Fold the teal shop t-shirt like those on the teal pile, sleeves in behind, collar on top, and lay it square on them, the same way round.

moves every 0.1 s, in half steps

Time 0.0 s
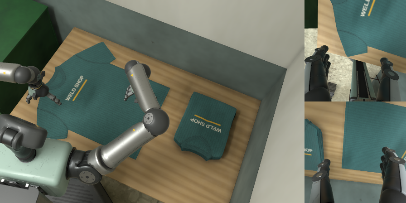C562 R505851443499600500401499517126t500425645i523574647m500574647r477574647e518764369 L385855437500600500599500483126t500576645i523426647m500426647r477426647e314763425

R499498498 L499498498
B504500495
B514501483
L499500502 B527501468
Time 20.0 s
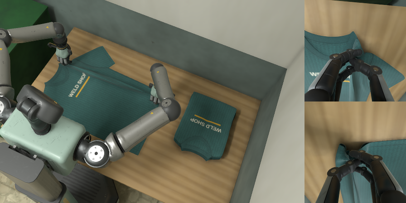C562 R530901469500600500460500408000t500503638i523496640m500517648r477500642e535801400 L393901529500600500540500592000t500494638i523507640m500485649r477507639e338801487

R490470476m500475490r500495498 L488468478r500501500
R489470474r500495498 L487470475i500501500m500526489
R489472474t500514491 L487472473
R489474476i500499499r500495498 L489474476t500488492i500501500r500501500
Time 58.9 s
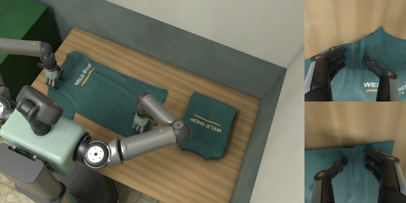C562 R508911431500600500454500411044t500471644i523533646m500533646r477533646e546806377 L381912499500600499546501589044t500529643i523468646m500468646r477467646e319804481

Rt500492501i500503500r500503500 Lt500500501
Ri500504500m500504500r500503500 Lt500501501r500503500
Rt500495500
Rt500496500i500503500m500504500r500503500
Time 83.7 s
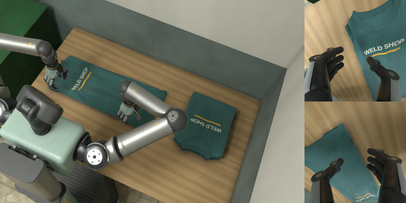C562 R490883433500600500423500436061t500460645i523539646m500539646r477538646e539787384 L393882483499600500575501567059t500539645i523462646m500463646r477462646e324787478

R468482522500526500500t500497500i500502500m500502500r500502500e476470532 L556478523501526498500t500503500i500497500m500497500r500497500
R468484522502526501500t500498500e478484533 L556480521501526498500t500502500i500499500m500498500r500499500
R468486522500526500500t500497500i500502500m500502500r500502500 L558484522500526500500t500503500i500497500m500497500r500497500
R469488520500524500500i500502500m500502500 L554488521500524500500
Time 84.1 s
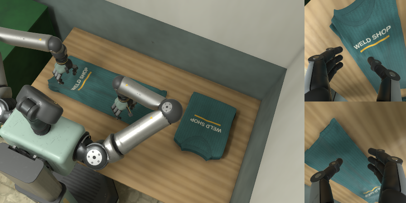C562 R483879438500600500412500453064t500458645i523540646m500540646r477540646e533782391 L405878489500600500586500550064t500541645i523460646m500460646r477460646e336783481

R479492513500516500500 L534492512501516498500
hold
hold
hold
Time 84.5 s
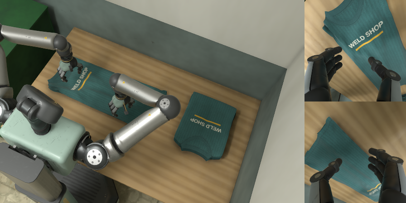C562 R481879440500600499409500460067t500457645i523542646m500542646r477541646e532781393 L409877490500600500590500544066t500543645i523459646m500459646r477459646e339783481

R487498509502510501500t500499500i500501500m500501500r500502500 L523496507500510500500t500502500i500499500m500499500r500499500
R473496519500522500500t500498500i500502500m500502500 L547494516500522500500i500498500
R468496524500526500500r500502500 L555496519500526500500t500502500i500498500m500498500r500498500
R468498524500524500500 L551498517500524500500
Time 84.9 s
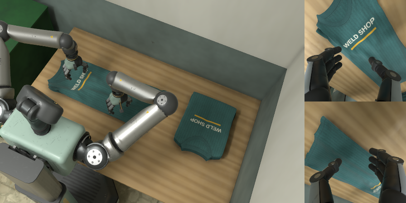C562 R476878443500600500404500472069t500456645i523543646m500543646r477543646e529781398 L418876493500600500595500532068t500544645i523458646m500458646r477458646e348782482

R466500521500524500500t500498500i500502500m500502500r500502500 L550498515500524500500t500502500i500498500m500498500r500498500
R466500521502522501500 L548500512501524498500
R468502522502522501500t500498500r500502500e474498530 L548504512502524499500t500502500i500498500m500498500r500498500
R471504520500522500500i500501500m500501500 L546504514502522501500
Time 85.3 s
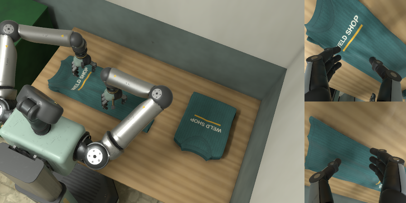C562 R469879448500600500401500489072t500454645i523544646m500544646r477544646e523781405 L429877497500600500599500514072t500545645i523456646m500456646r477456646e359782482

R469504520500522500500t500498500i500502500m500502500r500502500 L546504514500522500500t500502500i500498500m500498500r500498500
R469504520502520501500 L547506512501522498500i500499500e552500493
R471506520502520501500 L545508511501520498500t500502500i500498500m500498500r500498500
R471506520500520500500t500498500i500501500m500501500r500501500 L543508511500520500500i500499500m500499500r500499500
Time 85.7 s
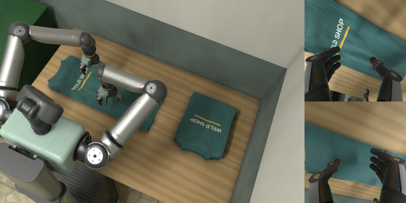C562 R463880453500600500400500505075t500453645i523546646m500546646r477546646e518782412 L439878501500600500600500498075t500547645i523454646m500454646r477454646e371782481

R471508519500518500500i500501500m500501500r500501500 L543512511500520500500t500502500i500498500m500498500r500499500
R471510519502518501500r500502500 L543512509501520498500r500499500
R474510517502518501500i500501500m500501500 L539512510502518499500
R474510517500516500500t500499500i500502500m500502500 L538512507502518499500t500501500i500499500r500498500
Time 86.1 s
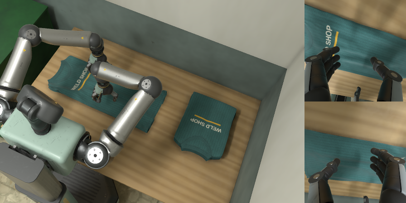C562 R457882458500600500402500519077t500452645i523546646m500546646r477547646e513784418 L448881503500600500599500483078t500548645i523453646m500453646r477453646e381784479

R476508516500514500500 L536512507500516500500t500501500i500499500m500499500
R476510516502514501500t500499500r500501500 L533512508500516500500
R477510514502514501500t500499500 L532514505501516498500t500501500i500499500
R479510513500514500500i500501500m500501500r500501500 L530514505501514498500t500502500i500499500m500499500r500499500
